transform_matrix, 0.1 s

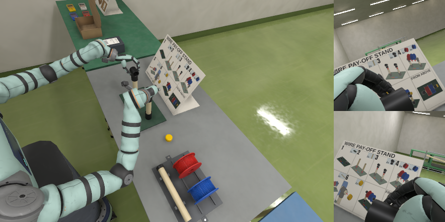R 638 -32 217, 27 54 -80, 96 -22 18, 31, tips 14 16 104, 18 60 105, 4 60 105. L 672 140 213, 17 -54 -82, -92 20 -33, 32, tips 13 -16 104, 18 -60 105, 4 -60 105. Base. Camera 260 -496 833, 47 41 -78, 74 -66 9
right matrix: 0.075 0.960 0.271 0.638 0.812 -0.216 0.542 -0.032 0.579 0.179 -0.796 0.217; gripper: 0.031; thumb: 0.014 0.016 0.104; index: 0.018 0.060 0.105; middle: 0.004 0.060 0.105
left matrix: -0.345 -0.923 0.171 0.672 -0.815 0.204 -0.543 0.140 0.466 -0.327 -0.822 0.213; gripper: 0.032; thumb: 0.013 -0.016 0.104; index: 0.018 -0.060 0.105; middle: 0.004 -0.060 0.105
base: 0.000 0.000 0.000

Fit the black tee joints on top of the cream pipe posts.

right matrix: 0.075 0.960 0.271 0.638 0.812 -0.216 0.542 -0.032 0.578 0.179 -0.796 0.202; gripper: 0.016; thumb: 0.014 0.030 0.102; index: 0.018 0.050 0.103; middle: 0.004 0.055 0.104
left matrix: -0.345 -0.923 0.171 0.671 -0.815 0.204 -0.543 0.141 0.466 -0.327 -0.822 0.199; gripper: 0.017; thumb: 0.014 -0.030 0.101; index: 0.018 -0.051 0.103; middle: 0.004 -0.054 0.104
